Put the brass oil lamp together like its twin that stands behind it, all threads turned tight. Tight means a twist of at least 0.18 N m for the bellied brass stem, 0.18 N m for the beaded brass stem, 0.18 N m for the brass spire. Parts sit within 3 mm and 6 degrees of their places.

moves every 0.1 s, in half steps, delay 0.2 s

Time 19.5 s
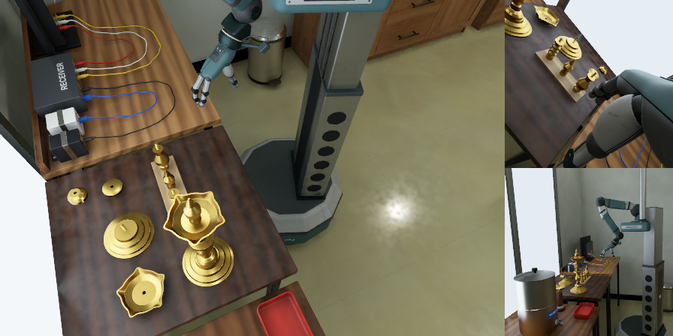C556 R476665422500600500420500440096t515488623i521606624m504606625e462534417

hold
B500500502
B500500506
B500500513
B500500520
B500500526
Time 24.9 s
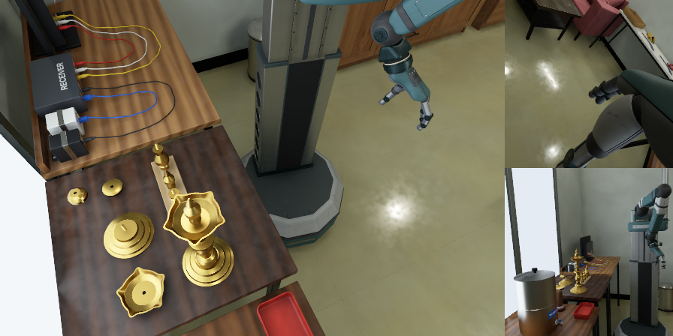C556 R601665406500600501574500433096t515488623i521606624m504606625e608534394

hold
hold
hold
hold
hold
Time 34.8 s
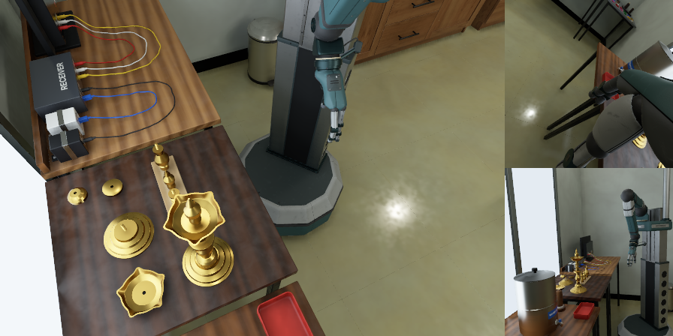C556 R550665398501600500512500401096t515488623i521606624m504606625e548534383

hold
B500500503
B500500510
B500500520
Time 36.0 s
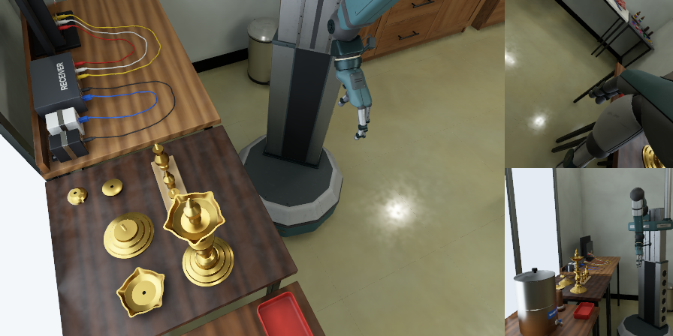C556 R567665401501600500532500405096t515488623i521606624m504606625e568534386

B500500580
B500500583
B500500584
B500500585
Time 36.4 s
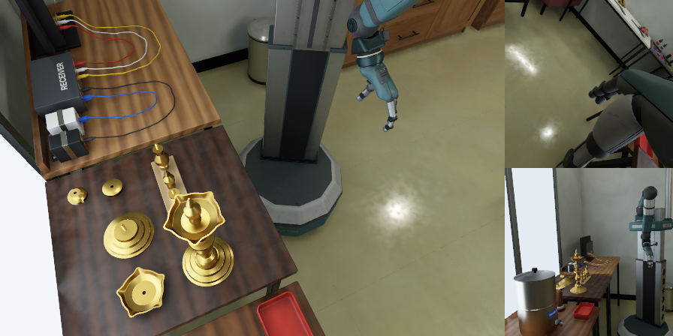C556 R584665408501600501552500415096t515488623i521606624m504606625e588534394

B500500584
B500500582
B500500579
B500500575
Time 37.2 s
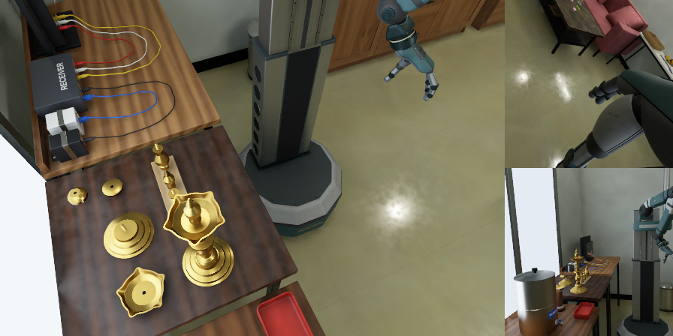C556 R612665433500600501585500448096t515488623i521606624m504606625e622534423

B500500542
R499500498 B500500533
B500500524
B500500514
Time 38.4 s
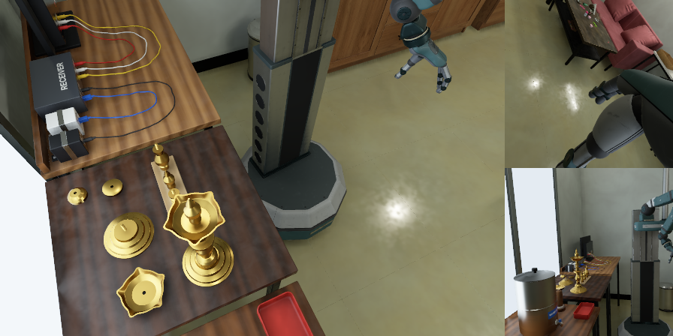C556 R621665434500600500591500458096t515488623i521606624m504606625e632534424

B551496427
B553496423
B554496421
B554496423
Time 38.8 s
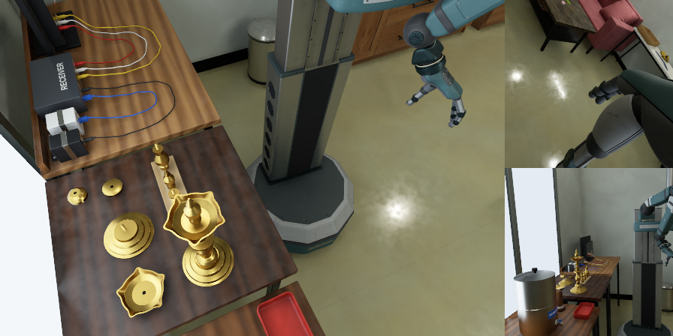C556 R620665403500600500581500441096t515488623i521606624m504606625e629534391

B551496426
B547497432
B542497440
B536498449
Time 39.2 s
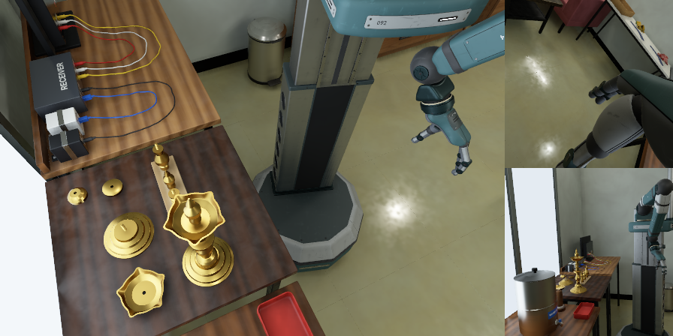C556 R612665367500600501565500424096t515488623i521606624m504606625e618534354

B529498459
B521499471
B512499483
B504499492
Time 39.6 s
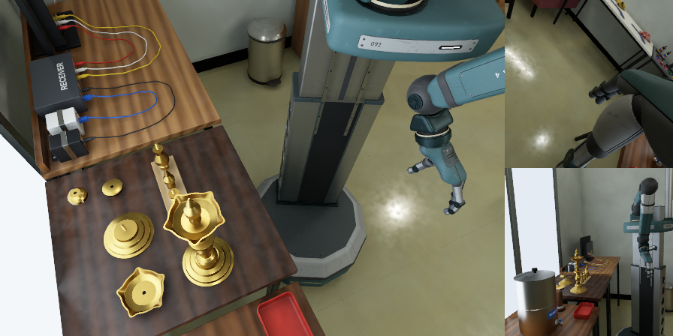C556 R601665345500600501552500415096t515488623i521606624m504606625e605534331

B500499488
B499499475
B499499460
B500499448
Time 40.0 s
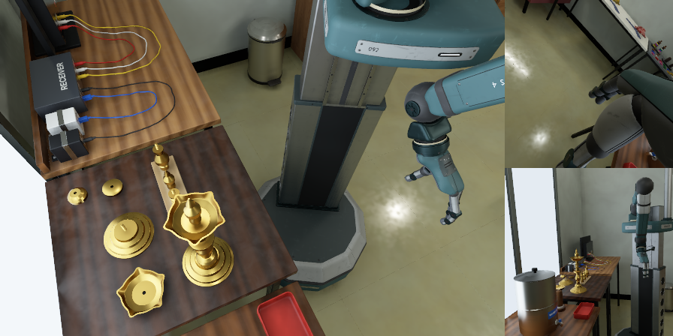C556 R599665341500600500549500413096t515488623i521606624m504606625e602534326

B500499438
B500499431
B500499426
B500499423
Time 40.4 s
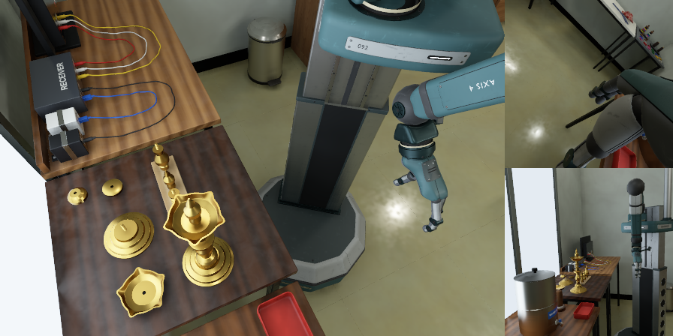C556 R588665336500600500536500407096t515488623i521606624m504606625e590534322

R497500499 B499499423
B499499425
B500499431
B500499438
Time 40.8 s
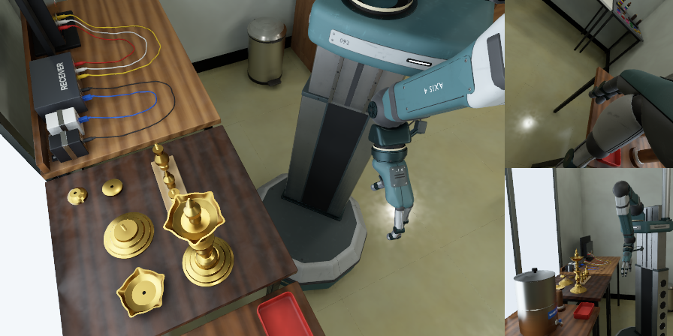C556 R570665332500600500515500401096t515488623i521606624m504606625e569534318

R500500500 B499499449
B499499461
B499499474
R500500500 B499499488
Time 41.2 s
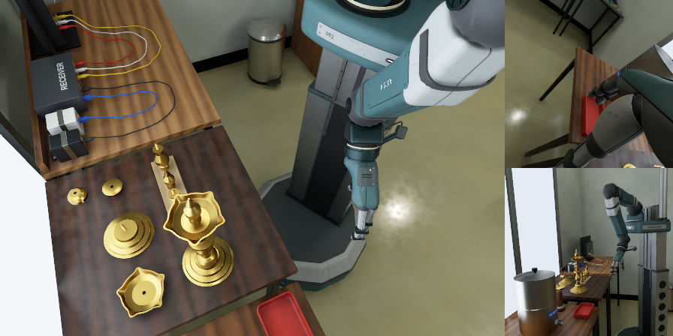C556 R555665332501600500496500400096t515488623i521606624m504606625e551534318

R502500499
hold
hold
hold
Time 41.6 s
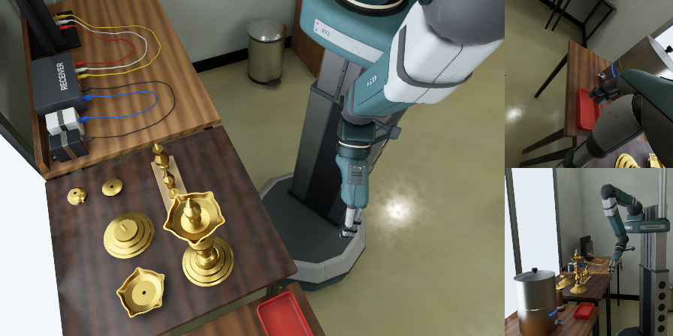C556 R552665333501600500492500400096t515488623i521606624m504606625e547535319

R487498505511506499500t500503501i500497501m500496500 B500500500
R474496510520512498500t500512501i500488501m500488500
R459494516526518497500m500488500
R447494520525522495500t500512500i500489500m500488500
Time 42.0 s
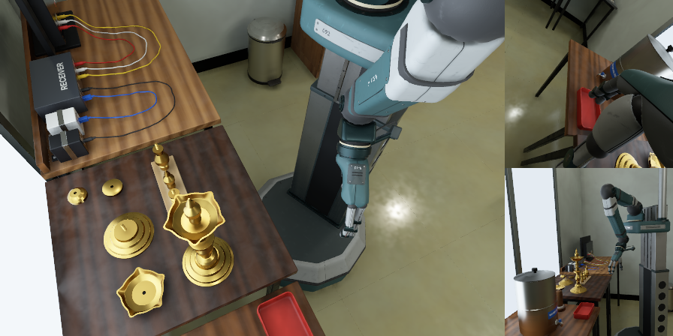C556 R551665334501600503490503401096t515488623i521605624m504605625e546533320

R440492524522528495500t500503500i500499500m500499500
R435492527518530495500t500514501i500492501m500495500
R430492530514532497500t500505500i500498500m500498500
R428492531511532496500t500514500i500492500m500494500
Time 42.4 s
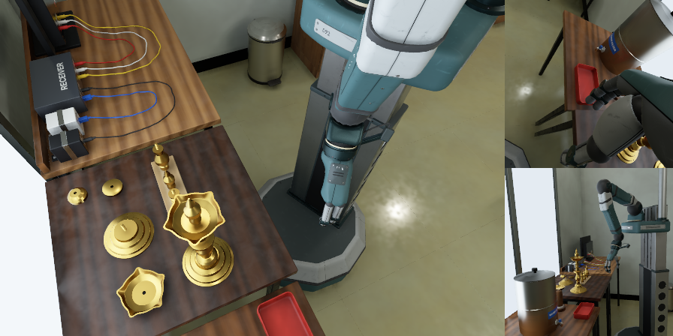C556 R542663338506598519475520405075t515502624i521592626m504592625e534524325

R425492535510534497500t500496499i500500499m500498500
R425492537505536497500
R421490539502536499500
R419490540499536503500
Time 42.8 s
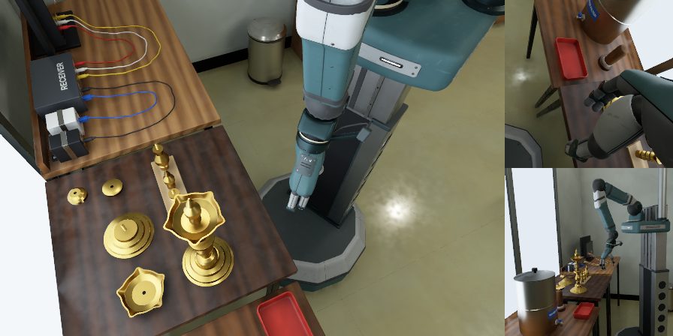C556 R528662344515596525454529416059t515512625i521585626m504588625e518519334

R418490541497536504500i500501500
R419490540496534505500
R422490541493532508500
R425490542491530512500
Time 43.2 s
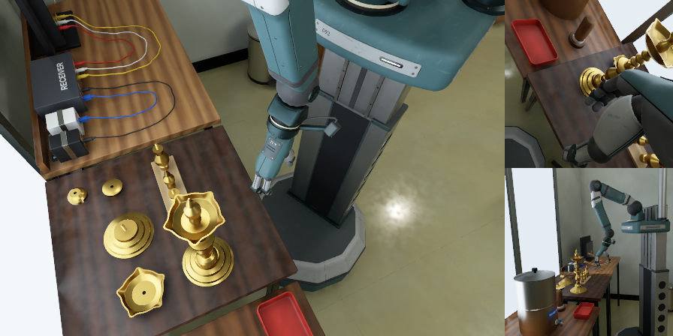C556 R512660352521596520433529431068t515506624i521588625m504588625e502516347

R428490542489528517500
R431490541488526520500
R435492536488524523500
R438492532489522525500
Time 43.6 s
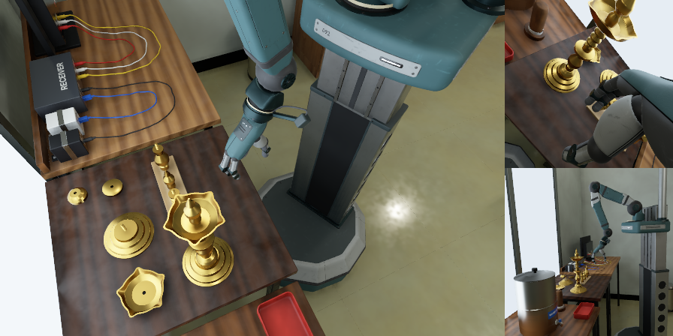C556 R496658359516598510418519447068t515505624i521588625m504588625e491515360

R423492531492520518500
R408490533497522511500
R396490530498520505500
R389488527501518502500
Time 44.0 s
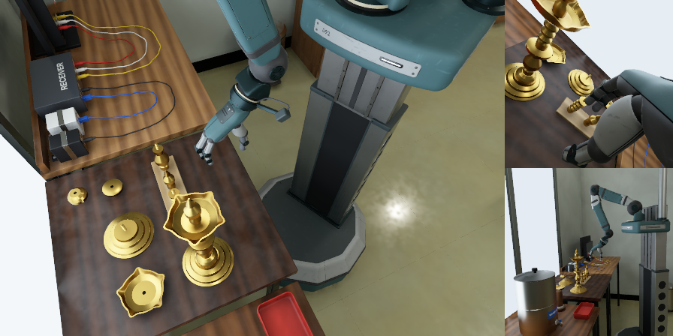C556 R482656365502600500408502460068t515505624i521588625m504588625e484517371

R387488519500514500500
R387488515500512500500
R388490507500510500500
R386490501
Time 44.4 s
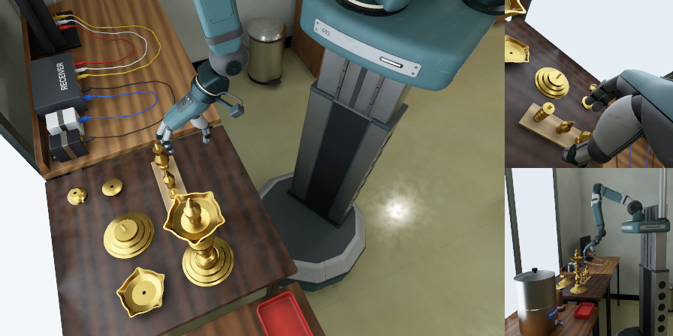C556 R459654370500600500404500473068t515505624i521588625m504588625e483513381

R386490497501504502500
R387490494501504502500
R388490491
R388490491501502502500
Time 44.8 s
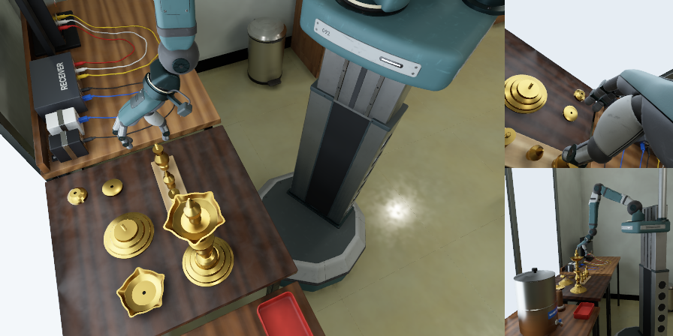C556 R435652371501600500402501478068t515505624i521588625m504588625e482513385

R388492491499504503500
R387492490
R387490490500502500500
R388490491500502500500
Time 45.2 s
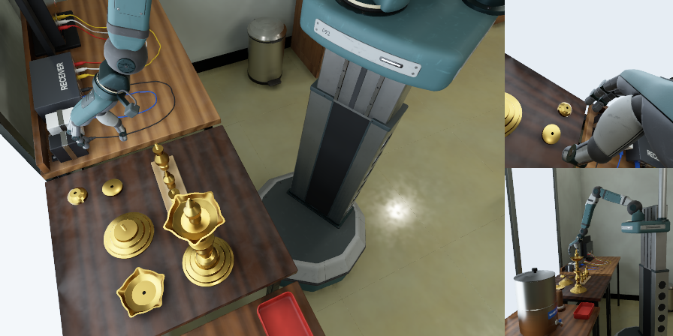C556 R411650369500600500402500480068t515505624i521588625m504588625e478519386

R388490491
R392492491499502503500
R411492492
R435494495
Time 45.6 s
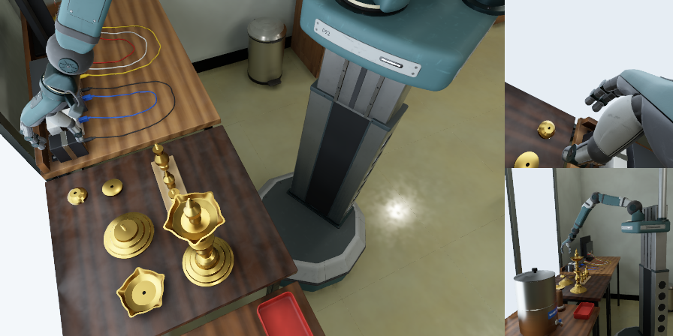C556 R387648367501600500402501482068t515505624i521588625m504588625e473530387

R466496496
hold
R500500500
hold
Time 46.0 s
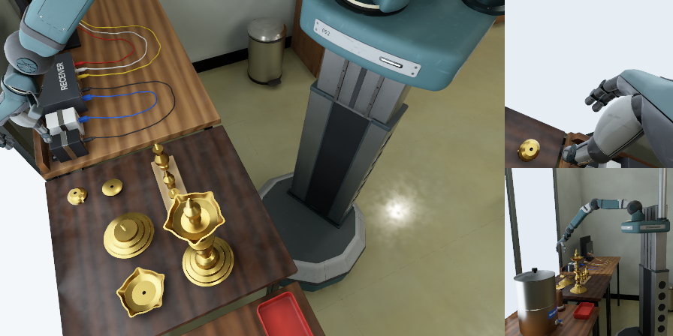C556 R373647365501600500402501482068t515505624i521588625m504588625e470542387

hold
R500506500
R500514500e500516500
R500526500e500526500
